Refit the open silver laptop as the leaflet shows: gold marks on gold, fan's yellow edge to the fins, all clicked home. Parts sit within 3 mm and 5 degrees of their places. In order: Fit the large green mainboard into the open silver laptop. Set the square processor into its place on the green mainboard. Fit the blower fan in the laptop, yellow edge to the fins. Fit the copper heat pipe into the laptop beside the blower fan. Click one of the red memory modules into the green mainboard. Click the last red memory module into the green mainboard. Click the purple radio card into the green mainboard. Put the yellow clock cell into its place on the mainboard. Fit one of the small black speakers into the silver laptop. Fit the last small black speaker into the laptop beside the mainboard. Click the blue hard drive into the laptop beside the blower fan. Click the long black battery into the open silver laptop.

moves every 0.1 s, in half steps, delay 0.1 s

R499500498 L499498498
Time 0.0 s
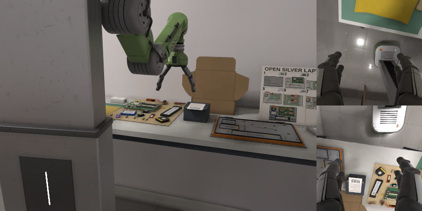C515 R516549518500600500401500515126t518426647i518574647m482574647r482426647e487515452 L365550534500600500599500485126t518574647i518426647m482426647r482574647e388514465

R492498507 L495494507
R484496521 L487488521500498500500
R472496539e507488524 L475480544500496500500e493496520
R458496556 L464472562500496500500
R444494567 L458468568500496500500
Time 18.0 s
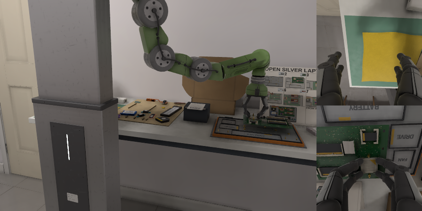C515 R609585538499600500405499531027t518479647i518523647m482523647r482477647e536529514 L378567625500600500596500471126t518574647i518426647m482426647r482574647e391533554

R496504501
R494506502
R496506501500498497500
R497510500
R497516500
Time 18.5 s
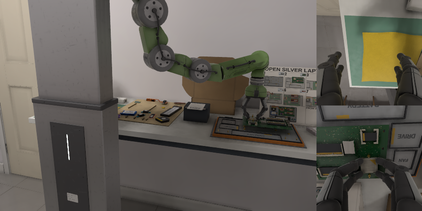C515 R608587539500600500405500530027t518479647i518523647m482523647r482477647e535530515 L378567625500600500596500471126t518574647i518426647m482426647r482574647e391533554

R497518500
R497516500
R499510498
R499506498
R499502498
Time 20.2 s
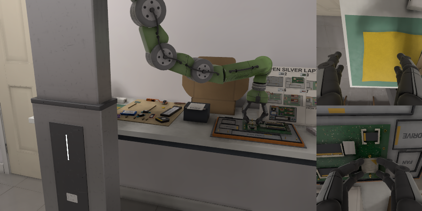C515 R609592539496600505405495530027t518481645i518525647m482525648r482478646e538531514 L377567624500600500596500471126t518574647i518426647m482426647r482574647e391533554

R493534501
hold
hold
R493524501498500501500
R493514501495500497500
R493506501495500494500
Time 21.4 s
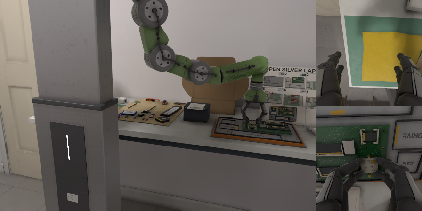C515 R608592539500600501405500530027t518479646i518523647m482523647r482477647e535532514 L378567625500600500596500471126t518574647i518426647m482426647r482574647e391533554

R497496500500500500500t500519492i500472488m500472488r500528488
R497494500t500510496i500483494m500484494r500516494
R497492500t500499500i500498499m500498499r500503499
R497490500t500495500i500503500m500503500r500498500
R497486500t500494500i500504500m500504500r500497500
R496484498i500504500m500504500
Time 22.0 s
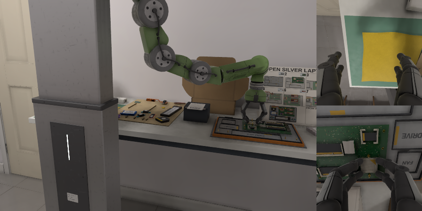C515 R608591539500600501405500530028t518478646i518522646m482522646r482477647e535532514 L378567625500600500596500471126t518574647i518426647m482426647r482574647e391533554

R490476501500496500500t500498500i500502500r500498500
R478464508500492500500
R449456523497480500500t500501500
R419454535497468500500
R395458546496456501500
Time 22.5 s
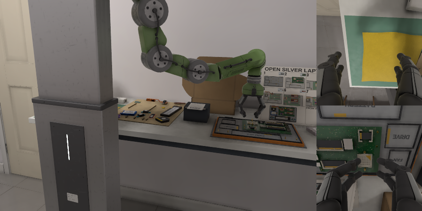C515 R603584542500600500403500524036t518474646i518526647m482526647r482474647e531531515 L378567625500600500596500471126t518574647i518426647m482426647r482574647e391533554

R383460551496448501500
R380464554496442501500
R381468555496436501500
R382474559494430502500
R382478562494426502500
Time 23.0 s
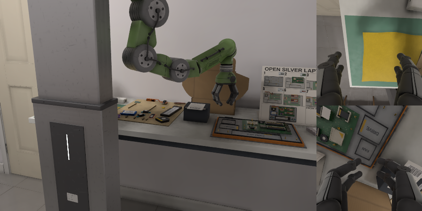C515 R575573555502600497403502477036t518474646i518526647m482526647r482474647e511530515 L378567625500600500596500471126t518574647i518426647m482426647r482574647e391533554

R383484567494422500500
R384488568496420498500
R386492572497418497500
R387496574497416497500e471506512
R388502575497416497500e476512518
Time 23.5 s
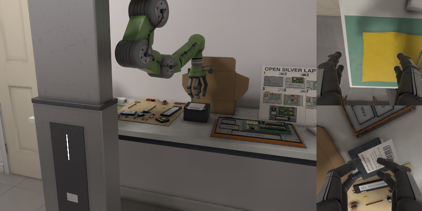C515 R545569573508600495441501419036t518474646i518526647m482526647r482474647e498527515 L378567625500600500596500471126t518574647i518426647m482426647r482574647e391533554

R391504579497414497500e477508522
R392506580499414496500
R393510582502414496500
R395512583503416497500
R399512585503416497500
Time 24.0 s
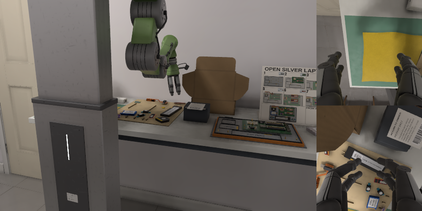C515 R517570595514599501513499401036t518474646i518526647m482526647r482474647e492528521 L378567625500600500596500471126t518574647i518426647m482426647r482574647e391533554

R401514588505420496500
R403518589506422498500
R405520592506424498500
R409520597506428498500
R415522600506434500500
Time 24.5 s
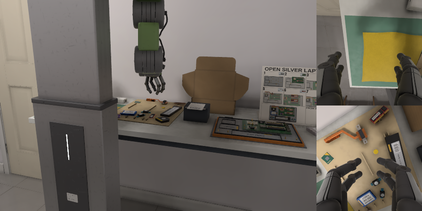C515 R492575618513598513575499434036t518474646i518526647m482526647r482474647e486528535 L378567625500600500596500471126t518574647i518426647m482426647r482574647e391533554

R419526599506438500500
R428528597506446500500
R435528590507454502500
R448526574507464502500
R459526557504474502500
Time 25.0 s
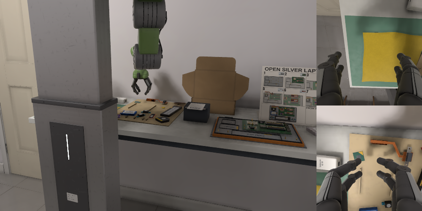C515 R471582644506598520598499480036t518474646i518526647m482526647r482474647e479522555 L378567625500600500596500471126t518574647i518426647m482426647r482574647e391533554

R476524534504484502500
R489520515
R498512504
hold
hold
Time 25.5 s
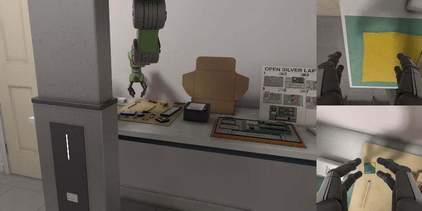C515 R465587653502598522600499493036t518474646i518526647m482526647r482474647e477519563 L378567625500600500596500471126t518574647i518426647m482426647r482574647e391533554

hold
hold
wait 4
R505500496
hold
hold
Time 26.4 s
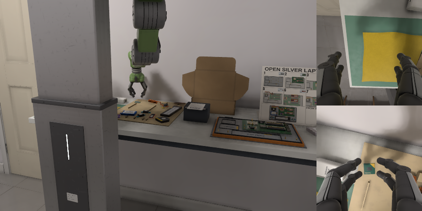C515 R466588653502597522600500492036t518474646i518526647m482526647r482474647e477520563 L378567625500600500596500471126t518574647i518426647m482426647r482574647e391533554

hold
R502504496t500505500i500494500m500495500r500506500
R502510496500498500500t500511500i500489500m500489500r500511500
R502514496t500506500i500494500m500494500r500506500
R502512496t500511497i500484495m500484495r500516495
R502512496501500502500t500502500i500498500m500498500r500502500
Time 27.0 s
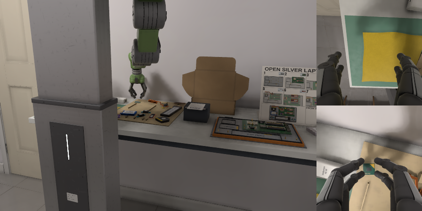C515 R466590653502597522600499493020t518483647i518518647m482519647r482482647e477520563 L378567625500600500596500471126t518574647i518426647m482426647r482574647e391533554

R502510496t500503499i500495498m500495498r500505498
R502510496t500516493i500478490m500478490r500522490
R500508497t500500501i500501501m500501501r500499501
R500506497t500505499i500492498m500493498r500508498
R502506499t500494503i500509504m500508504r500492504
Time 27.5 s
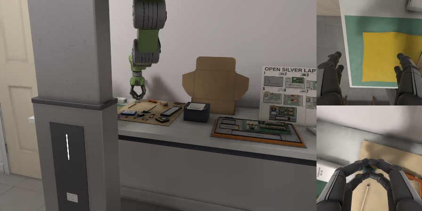C515 R466593653501597523600500493000t518492643i518505642m482506643r482494643e477522562 L378567625500600500596500471126t518574647i518426647m482426647r482574647e391533554

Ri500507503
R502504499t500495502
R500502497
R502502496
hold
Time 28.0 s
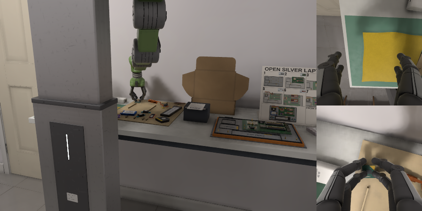C515 R466595653501597523600500493011t518486646i518514647m482514646r482487646e477522563 L378567625500600500596500471126t518574647i518426647m482426647r482574647e391533554

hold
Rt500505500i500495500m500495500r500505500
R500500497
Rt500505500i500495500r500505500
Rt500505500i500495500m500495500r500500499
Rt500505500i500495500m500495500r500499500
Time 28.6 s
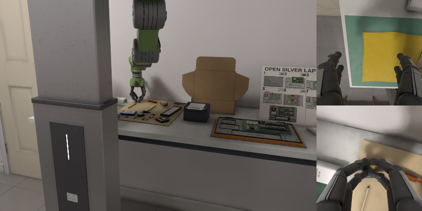C515 R466595653501597523600500493004t518490647i518510647m482510646r482489647e477522563 L378567625500600500596500471126t518574647i518426647m482426647r482574647e391533554

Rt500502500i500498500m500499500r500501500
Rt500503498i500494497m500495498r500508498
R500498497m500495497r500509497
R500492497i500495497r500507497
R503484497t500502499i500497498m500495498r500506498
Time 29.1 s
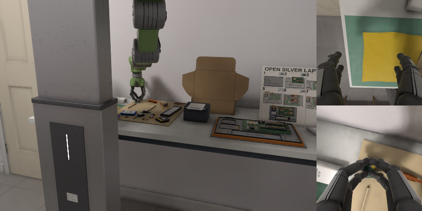C515 R466594653501597522600500493000t518494646i518506646m482509647r482490647e477522563 L378567625500600500596500471126t518574647i518426647m482426647r482574647e391533554

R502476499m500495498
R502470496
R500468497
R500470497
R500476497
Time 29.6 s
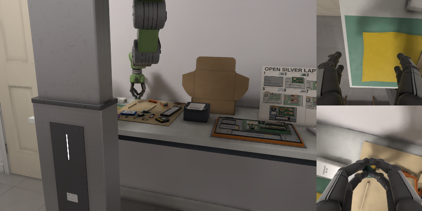C515 R466588653501597523600500493000t518494646i518507646m482509647r482490647e477521562 L378567625500600500596500471126t518574647i518426647m482426647r482574647e391533554

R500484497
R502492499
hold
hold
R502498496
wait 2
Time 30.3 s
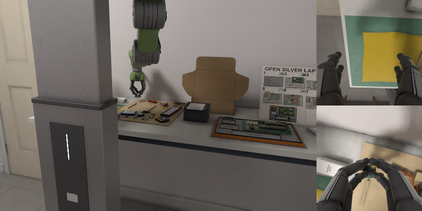C515 R466585653501597523600500493000t518494646i518507646m482509647r482490647e477520562 L378567625500600500596500471126t518574647i518426647m482426647r482574647e391533554

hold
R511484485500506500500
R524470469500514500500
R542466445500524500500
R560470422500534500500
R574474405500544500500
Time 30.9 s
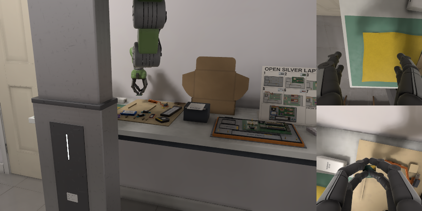C515 R470581647503597523599500484000t518494646i518507646m482509647r482490647e479523556 L378568625500600500596500471126t518574647i518426647m482426647r482574647e391533554

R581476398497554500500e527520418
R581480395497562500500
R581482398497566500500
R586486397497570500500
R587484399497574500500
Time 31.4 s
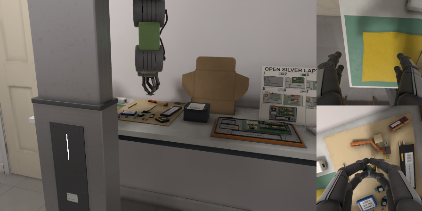C515 R490575621513597519580501440000t518494646i518507646m482509647r482490647e486529534 L378567625500600500596500471126t518574647i518426647m482426647r482574647e391533554

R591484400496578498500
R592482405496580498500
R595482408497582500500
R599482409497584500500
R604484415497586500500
